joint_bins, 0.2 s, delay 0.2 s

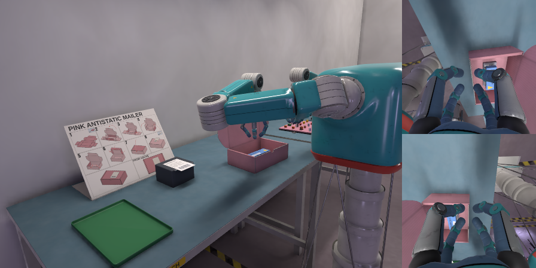R joints 68 45 -52 123 86 -100 -46, 359 -126 977, 2 11 -99, -69 72 7, 23, tips 0 -19 121, 18 0 121, 0 17 121, -19 0 121. L joints 67 53 -52 124 -91 98 118, 367 166 976, 0 -10 -100, 81 58 -5, 30, tips 0 22 123, 22 0 122, 0 -22 122, -21 0 123. Torso joints 437. Base. Camera -279 1022 1282, 73 -63 -27, -67 -74 -5

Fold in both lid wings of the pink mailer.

137 127 129 103 133 127 123 37 128 128 129 130 128 129 128 129 129 127 128 129 134 126 132 98 134 130 37 60 128 129 129 130 128 129 128 126 129 125 128 129 128 128 128 128
